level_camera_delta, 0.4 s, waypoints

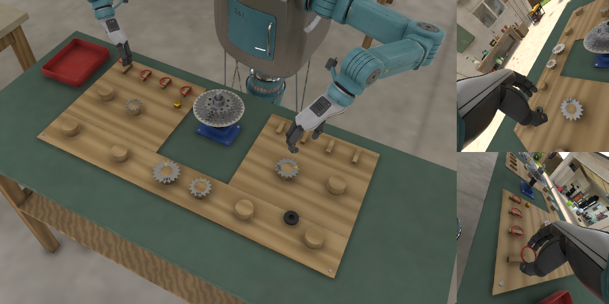R -338 902 1107, 1 100 -1, 46 -1 -89, 38, tips 15 19 124, 24 73 126, 6 73 125. L 200 772 642, 0 100 0, 85 0 53, 51, tips 15 -13 125, 24 -80 126, 6 -80 125. Base. Camera 960, 1 79 62, 100 -2 0

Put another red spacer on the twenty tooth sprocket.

R600439417504500504497t500502500i500499500m500498499 L500500500500500500501t500500500i500500500m500500500 B500500500
